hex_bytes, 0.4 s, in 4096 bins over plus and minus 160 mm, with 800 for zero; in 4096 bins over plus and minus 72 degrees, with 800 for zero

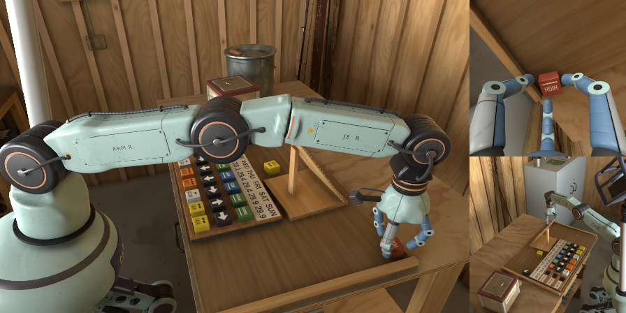R 321 538 489, 4 100 0, 67 -2 74, 52, tips 0 -34 147, 29 17 147, -29 17 147. Base. Camera 586, -2 53 85, 100 4 0

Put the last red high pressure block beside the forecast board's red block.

806800862800800800BC68008698007AF7CB8018677C4801800800800
